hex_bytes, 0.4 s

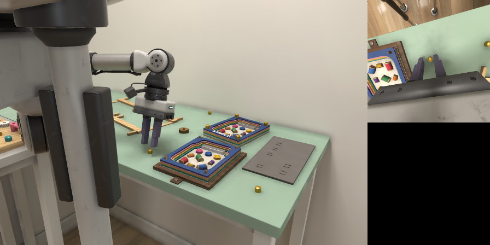R -94 332 741, -14 97 -21, -82 1 57, 25. Base. Camera 371, 0 35 94, 100 -1 0

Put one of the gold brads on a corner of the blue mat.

7E9812881800800800C64800800800
